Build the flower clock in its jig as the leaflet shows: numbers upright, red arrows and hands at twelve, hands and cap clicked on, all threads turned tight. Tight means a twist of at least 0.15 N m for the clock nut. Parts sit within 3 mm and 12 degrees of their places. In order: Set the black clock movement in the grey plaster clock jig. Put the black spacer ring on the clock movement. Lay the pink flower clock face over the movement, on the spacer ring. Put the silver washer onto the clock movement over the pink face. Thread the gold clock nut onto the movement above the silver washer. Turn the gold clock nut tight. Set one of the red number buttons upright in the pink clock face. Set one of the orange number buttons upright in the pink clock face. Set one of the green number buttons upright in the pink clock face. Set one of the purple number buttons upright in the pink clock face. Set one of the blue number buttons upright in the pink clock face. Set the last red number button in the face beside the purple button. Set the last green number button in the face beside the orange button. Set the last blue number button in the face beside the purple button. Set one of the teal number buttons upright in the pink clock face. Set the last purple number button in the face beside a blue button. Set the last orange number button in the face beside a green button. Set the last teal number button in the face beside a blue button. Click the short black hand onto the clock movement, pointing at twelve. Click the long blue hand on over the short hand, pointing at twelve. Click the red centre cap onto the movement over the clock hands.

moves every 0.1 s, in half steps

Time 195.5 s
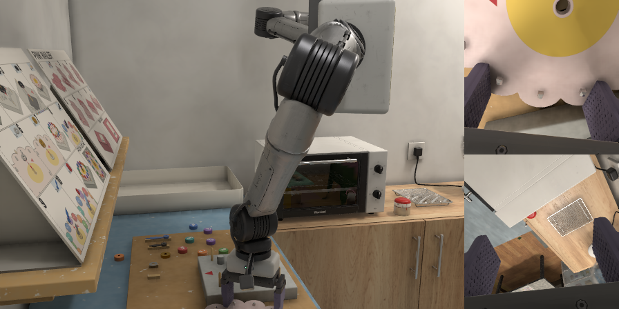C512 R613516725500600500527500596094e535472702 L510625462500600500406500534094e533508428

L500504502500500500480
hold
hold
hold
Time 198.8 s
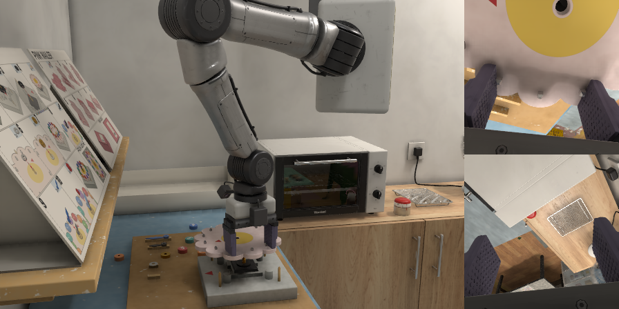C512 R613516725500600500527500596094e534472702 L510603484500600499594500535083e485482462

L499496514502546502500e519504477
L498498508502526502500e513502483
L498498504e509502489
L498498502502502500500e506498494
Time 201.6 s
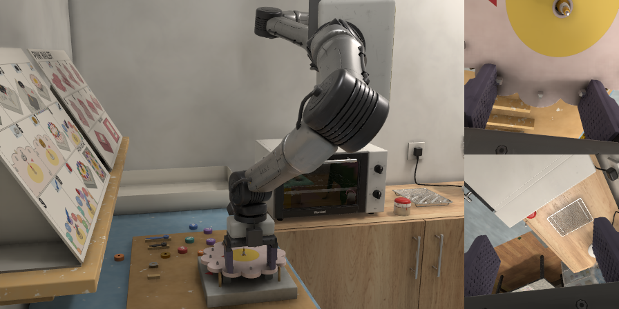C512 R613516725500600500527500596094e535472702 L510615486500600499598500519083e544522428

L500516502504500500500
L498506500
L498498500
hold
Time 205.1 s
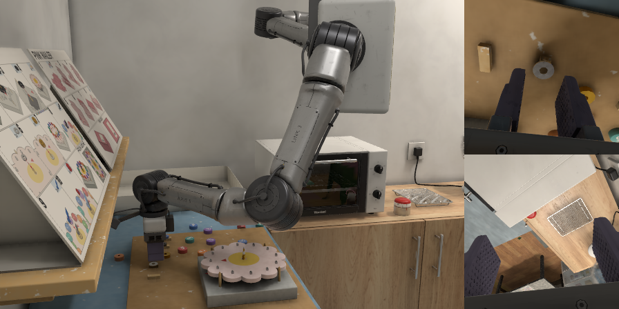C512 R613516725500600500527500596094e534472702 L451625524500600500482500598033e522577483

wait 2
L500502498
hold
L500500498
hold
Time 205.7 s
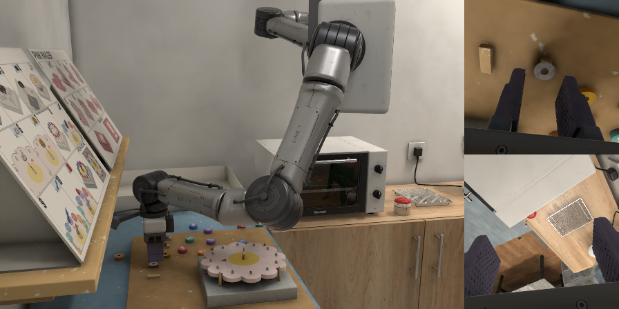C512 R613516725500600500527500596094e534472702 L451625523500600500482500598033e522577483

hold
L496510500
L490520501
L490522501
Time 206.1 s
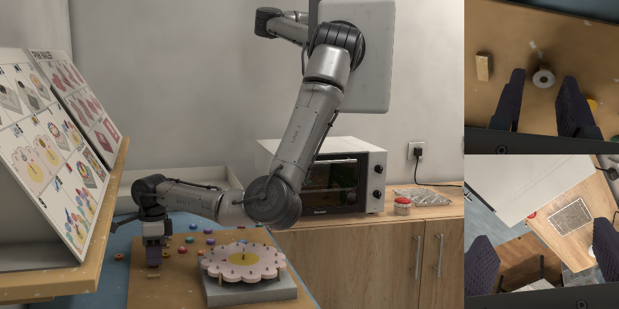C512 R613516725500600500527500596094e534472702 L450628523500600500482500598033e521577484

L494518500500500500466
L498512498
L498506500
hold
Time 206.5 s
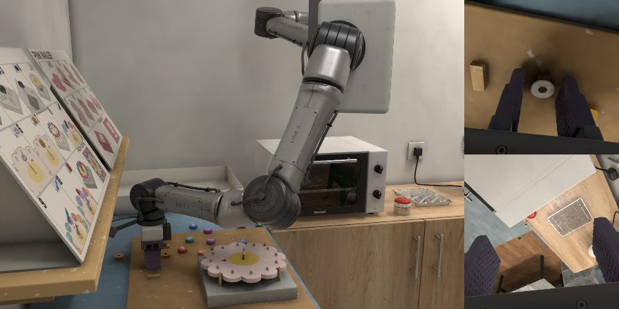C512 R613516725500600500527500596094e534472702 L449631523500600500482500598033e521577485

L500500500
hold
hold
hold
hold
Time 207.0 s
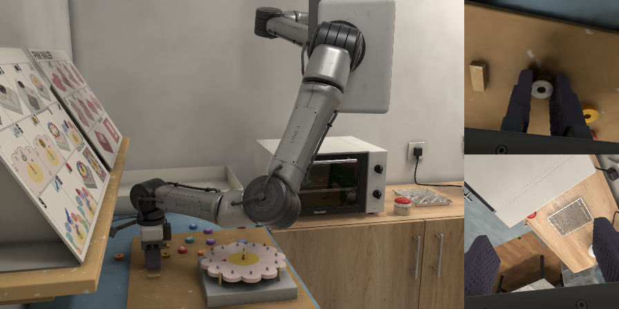C512 R613516725500600500527500596094e534472702 L449631523500600500482500598021e521577485

L512482495500496500500
L529464490500492500500
L555458479500484500500
L578460471502478500500
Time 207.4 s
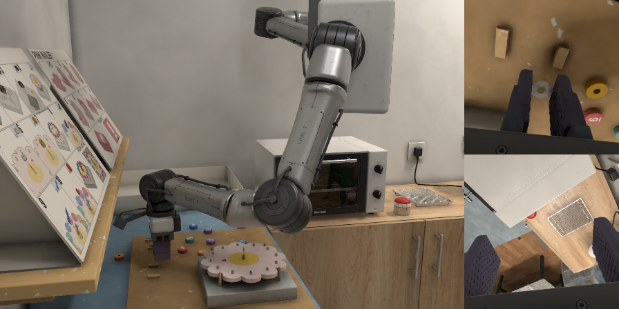C512 R613516725500600500527500596094e535472702 L456624521499600500476500597021e526578480

L590460469500474498500
L592458467500474498500
L590460467500474500500
L590462467500472500500
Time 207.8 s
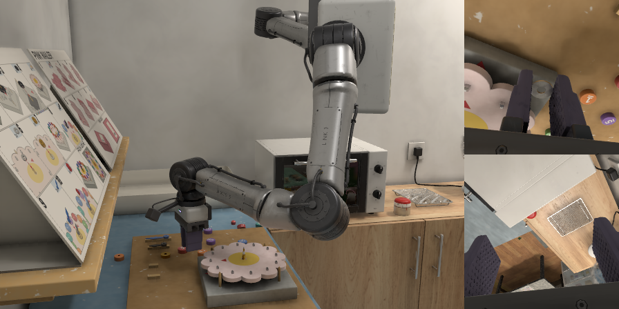C512 R613516725500600500527500596094e535472702 L478614513499600500455500589021e544577470

L592466467500472498500
L594472467500472498500
L596478464500472498500
L590482467500474500500
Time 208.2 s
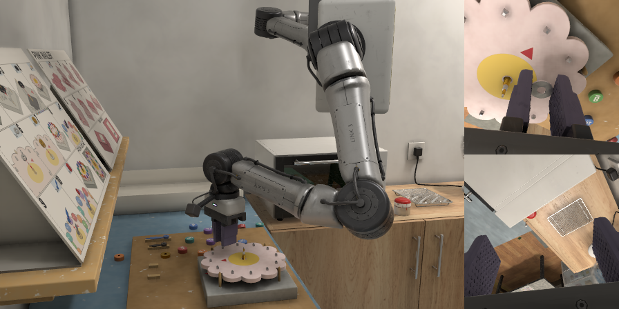C512 R613516725500600500527500596094e535472702 L498608506500600500438500578021e564574464

L569494476498480500500
L545506483498486500500
L520506493
L506502498
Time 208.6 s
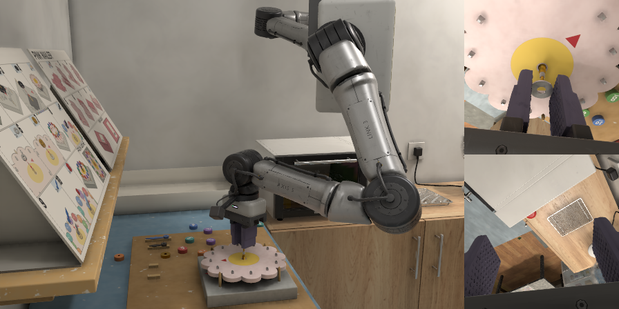C512 R613516725500600500527500596094e535472702 L506608503500600500431500573021e577571462

hold
hold
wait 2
L500520500
L500538500
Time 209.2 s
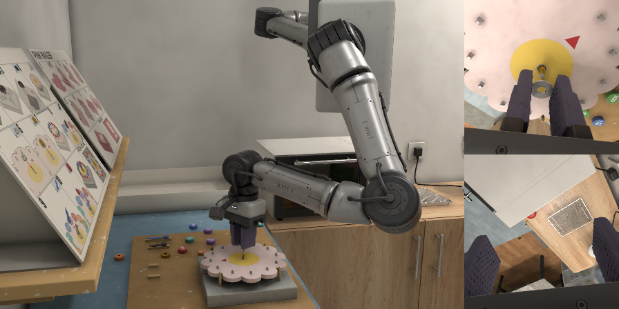C512 R613516725500600500527500596094e535472702 L506610503500600500431500573021e577571462

L502542502
L500536500500498500513
L500522500
hold
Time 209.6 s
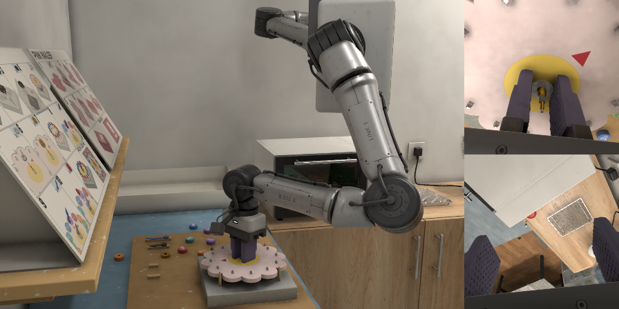C512 R613516725500600500527500596094e534472702 L506617503500600500431500572021e578572464

L500500500
hold
hold
hold
hold
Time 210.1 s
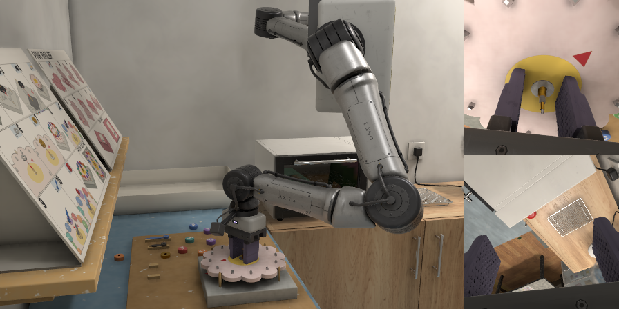C512 R613516725500600500527500596094e534472702 L506617503500600500431500572034e578572464

L500478500
L496458502500500500503
L481452513500498500500
L463462526500494500500
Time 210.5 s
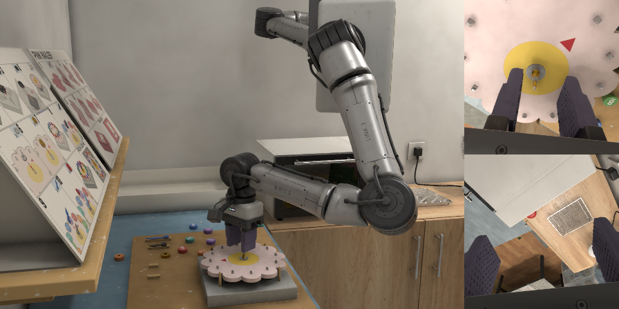C512 R613516725500600500527500596094e534472702 L504609505500600500430500571037e575573464

L442484543500488500500
L427506556500484500500
L419518561500484500500
L419524561500484500500
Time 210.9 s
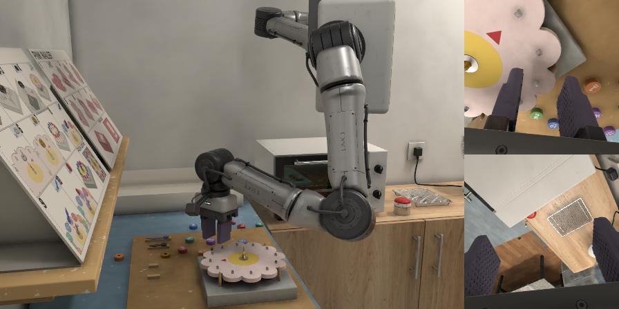C512 R613516725500600500527500596094e534472702 L488611517500600499422500563037e559582475

L421526559500484500500
L423530559502484500500
L423534559502484500500
L425538558500486502500
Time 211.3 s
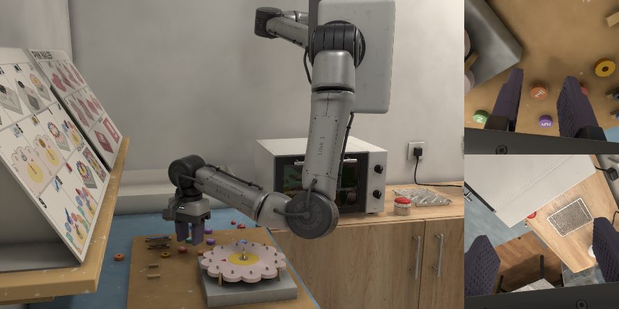C512 R613516725500600500527500596094e534472702 L473617528501600500416500554037e544587491

L427538556500486502500
L429536552500486502500
L442530541500488500500
L462522530500492500500
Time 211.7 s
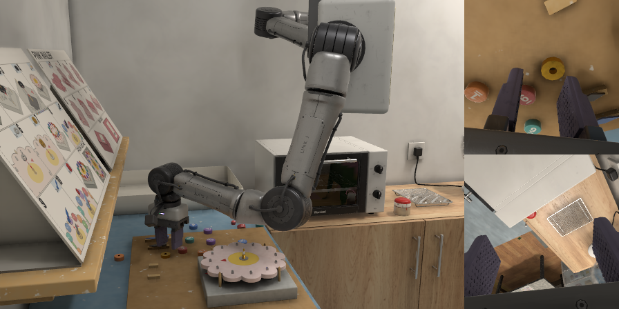C512 R613516725500600500527500596094e534472702 L457625540501600500411501545037e531587504

L481512513
L494504504500498502500
hold
hold
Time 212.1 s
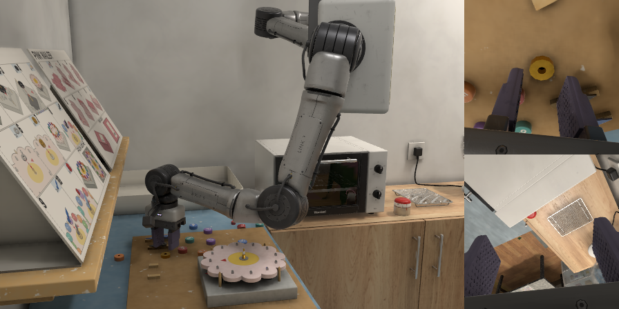C512 R613516725500600500527500596094e534472702 L455626541500600500410500544037e529586507

L500512492500512500500
L497522488500524500500
L497526490500520500500e493494478
L498524494500512500478
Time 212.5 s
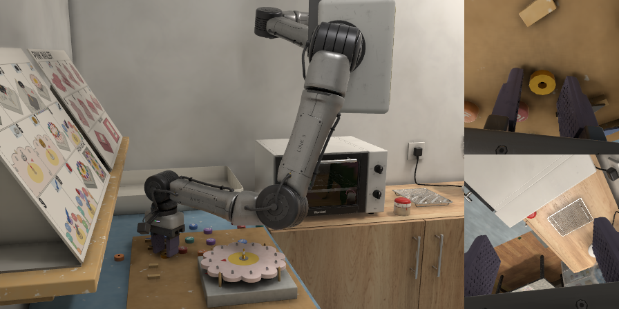C512 R613516725500600500527500596094e534472702 L455630539500600500416500555037e529586504

L498516498
L500508502
hold
hold
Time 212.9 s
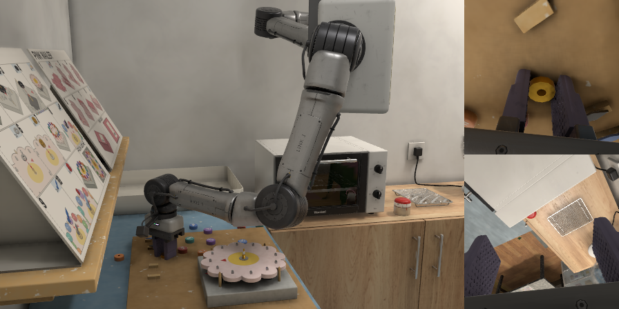C512 R613516725500600500527500596094e534472702 L455632539500600500417500556025e528586503

hold
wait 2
L510480493500494500500
L523458483500486500500
L548450465500470500500
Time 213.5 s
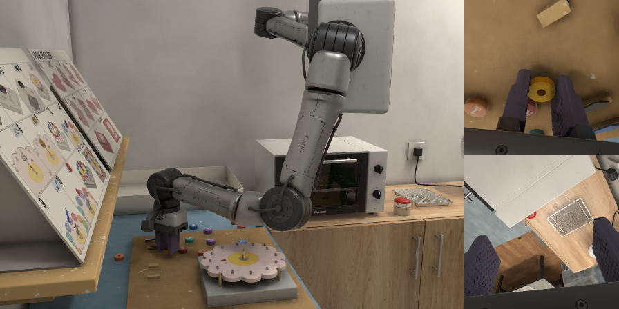C512 R613516725500600500527500596094e534472702 L458626537500600500413500549024e531586502

L569450450500456500500
L581452445500448500500
L581454443500446498500
L581458441500446498500
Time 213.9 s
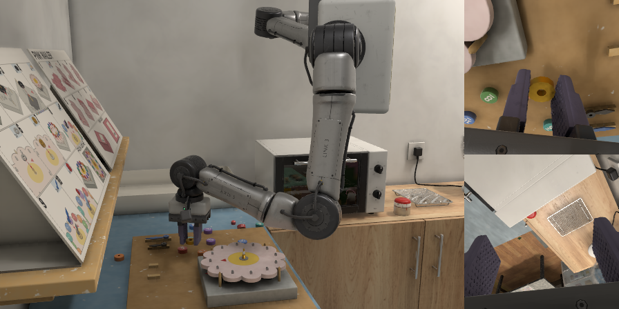C512 R613516725500600500527500596094e535472702 L475616525500600500401500513024e548589498

L583462439500444498500
L587468439500444500500e592500501
L589472439498444500500e594496503
L587478439498442498500e593492513
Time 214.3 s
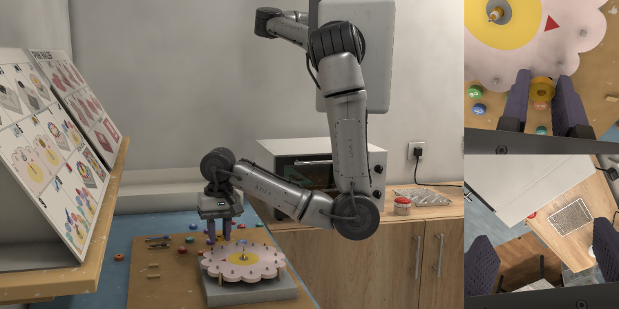C512 R613516725500600500527500596094e535472702 L494609511499600500404499471024e568589498

L581484443500446498500e587488519
L564494456500458498500
L542504470498472500500
L519506485498486500500
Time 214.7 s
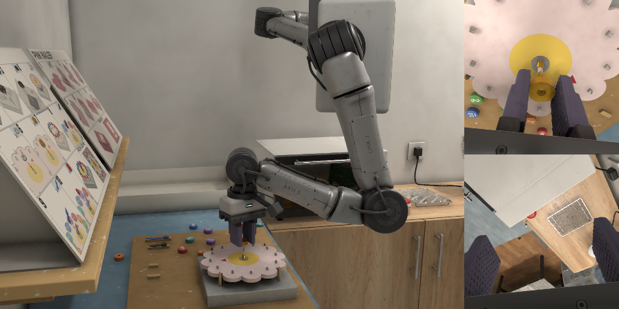C512 R613516725500600500527500596094e534471702 L506608503500600500416500446024e583587502

L506502496
hold
hold
L500502500500474500500
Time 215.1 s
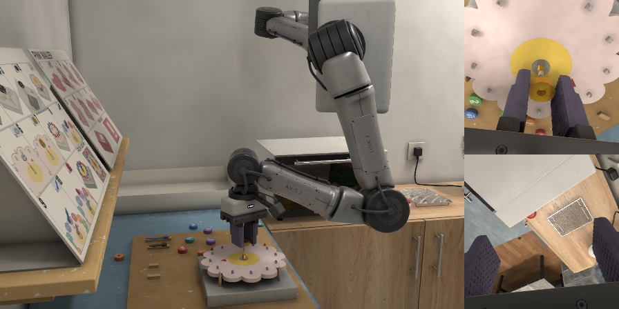C512 R613516725500600500527500596094e534472702 L507608503500600499418500443024e584587502

L500504502500446500500
L498506504500424500500e493510579
L500508502500416500500
L500516500500436500500
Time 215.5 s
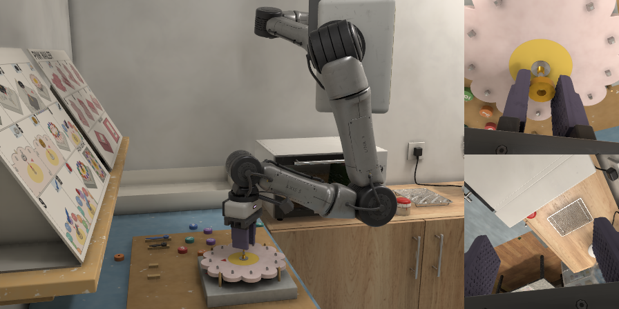C512 R613516725500600500527500596094e534471702 L506609503500600500460500408024e582588518

L500524502500464500500
L500530500498484500500
L500530498e510498501
L502520500
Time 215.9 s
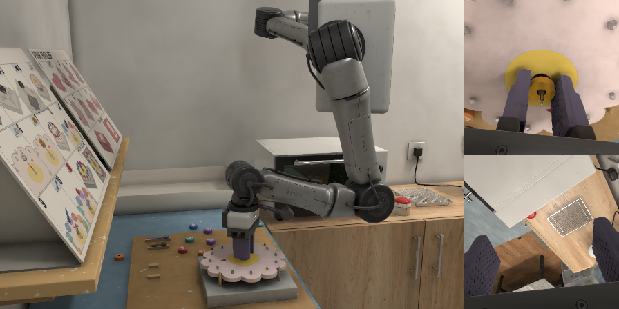C512 R613516725500600500527500596094e534472702 L506616503500600500471500404024e583588524

hold
hold
L500502500500548500500
L500502500500594500500e518496401
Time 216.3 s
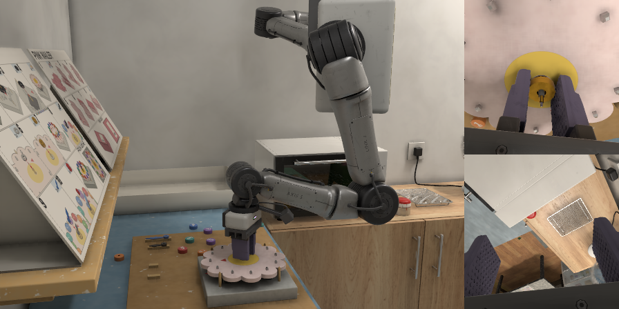C512 R613516725500600500527500596094e534472702 L506616503500600500449500414024e584588520

L500502498500612500500
L500502498500614500500e509480375
L500502500500614500500
L500502500500616500500
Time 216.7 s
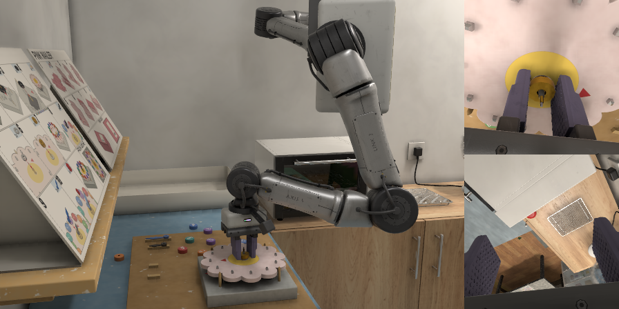C512 R613516725500600500527500596094e534472702 L506616503500600500402500480024e586584495

L500502500500616500500e481462379
L500502500500614500500
L500502500500614500500
L500502500500614500500
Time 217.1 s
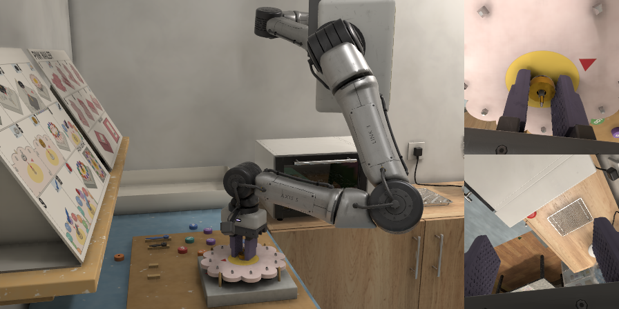C512 R613516725500600500527500596094e534472702 L506616503500600500420500560024e581576470

L500502500498614500500
L500502500498614500500
L500502500500614498500
L500502500500614498500
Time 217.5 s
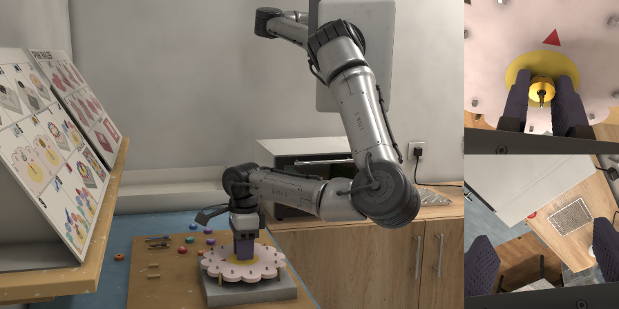C512 R613516725500600500527500596094e534472702 L506616503500600500482500598024e569563452

L500502500500614500500
L500502500500614500500
L500502500500614500500
L500502500500614500500
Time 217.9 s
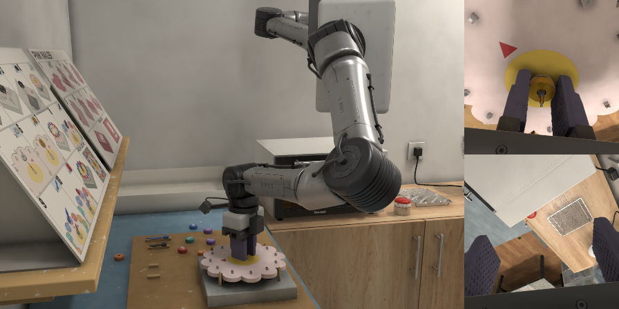C512 R613516725500600500527500596094e534472702 L506616503500600500569500572024e555551440

L500502500498616500500
L500502500498616500500
L500502498500614500500
L500502498500614500500
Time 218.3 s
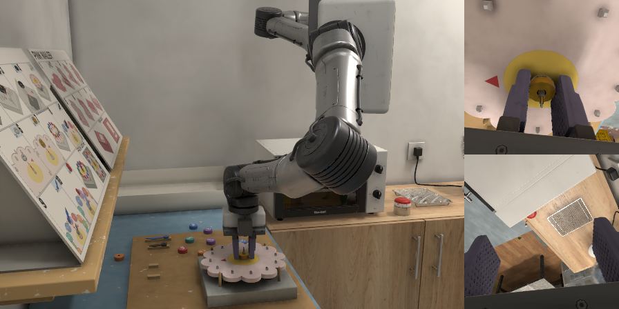C512 R613516725500600500527500596094e534472702 L506616503500600500600500506024e543541436

L500502498500614500500
L500502498500614500500
L500502498498614500500
L500502498498606500510
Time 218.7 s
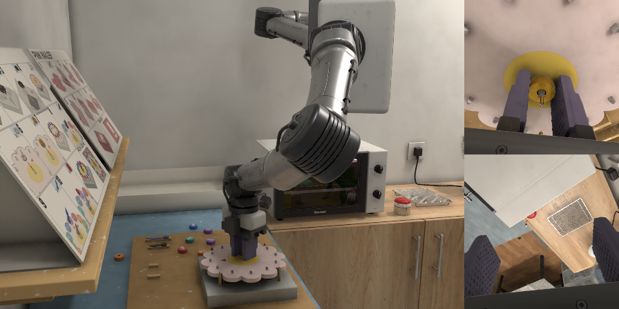C512 R613516725500600500527500596094e534472702 L506616503500600500571500429024e535536435

L500502498500566500509
L500502498500526500500
hold
L500502500
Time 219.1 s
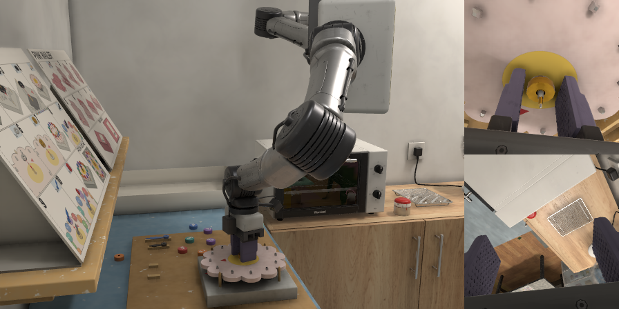C512 R613516725500600500527500596094e534472702 L506616503500600500546500411033e534534435

hold
hold
hold
L500500500500456500500e514510501
L500500500500410500500
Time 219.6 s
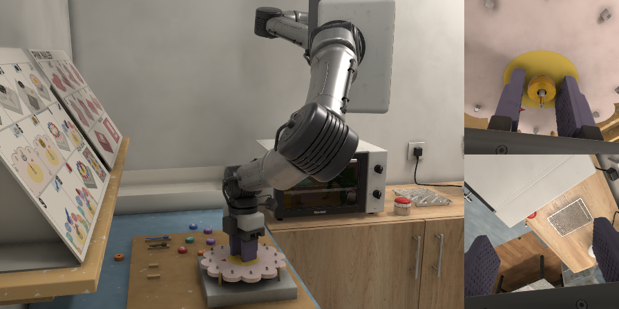C512 R613516725500600500527500596094e535471702 L506616503500600500565500424033e535535435

L502500500500394500500
L498498500500394500500
L498500500500394500500
L500500500500394500500e536528506
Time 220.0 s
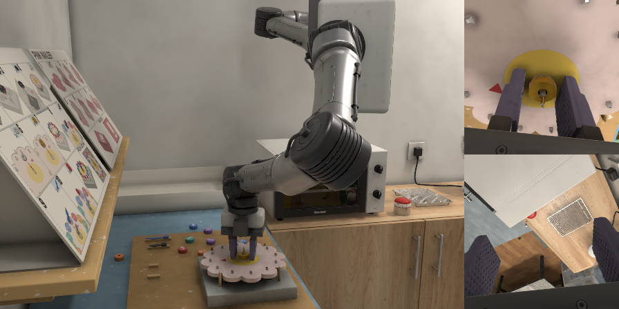C512 R613516725500600500527500596094e534471702 L506616503500600500600500494033e540539435

L502500500500394500500
L502500500498394500500
L498500500498394500500
L500500502500394500500e555544523
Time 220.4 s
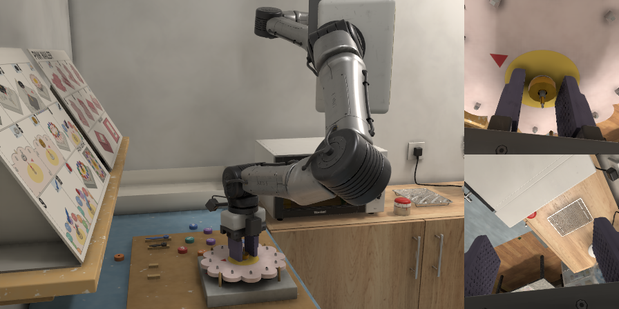C512 R613516725500600500527500596094e535472702 L506616503500600500574500568033e549546438

L500500500500394500500
L500502500500394500500
L498500500500396502500
L500500500500396500500
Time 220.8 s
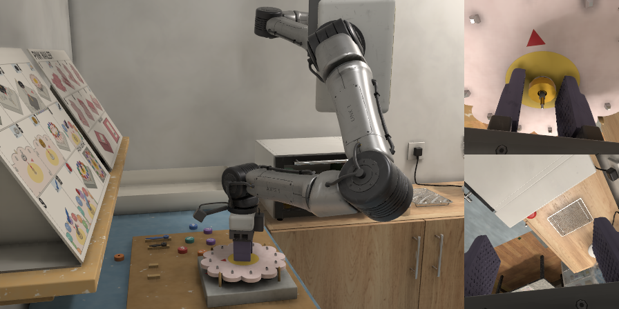C512 R613516725500600500527500596094e534471702 L506616503500600500503500600033e563557445

L502500500500394500500
L500500502498394500500
L500500502498394500500
L500500500500402500481
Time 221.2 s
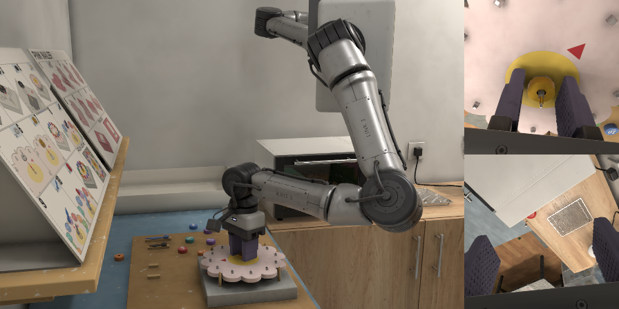C512 R613516725500600500527500596094e534471702 L506616503500600500430500572033e575569460

L500502500500440500500
L500500500498478500500
hold
hold
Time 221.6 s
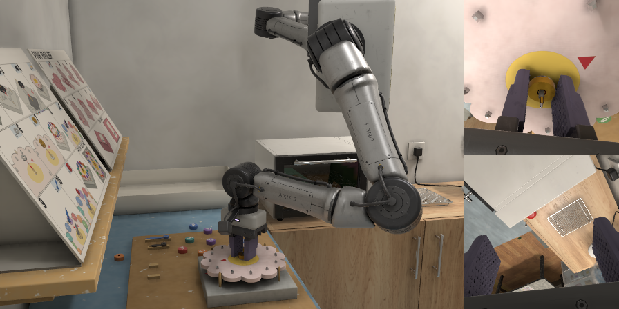C512 R613516725500600500527500596094e534471702 L506616503500600500418501558026e579573466

L500502500
hold
hold
L500502500500548500500
L498502500500596500500
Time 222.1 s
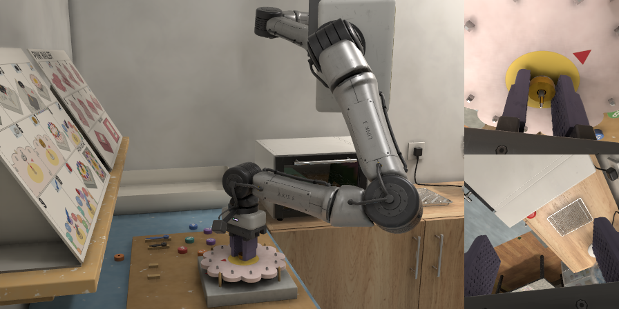C512 R613516725500600500527500596094e534471702 L506616503500600499435501576025e577572463

L498502500502614500500
L498502500502614500500
L498502500500614500500
L498502500500614500500
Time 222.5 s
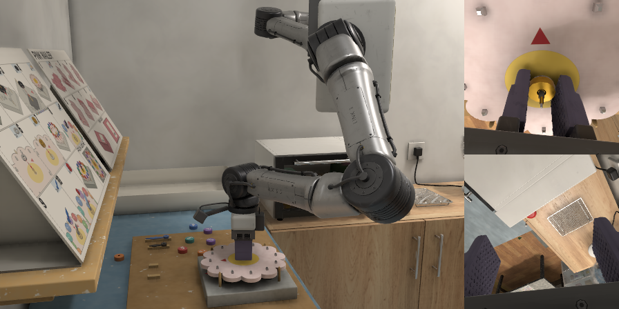C512 R613516725500600500527500596094e534471702 L506616503500600500514500599025e564559447

L498502500500614500500
L498502500500614500500
L498502500500614500500
L498502500500614500500
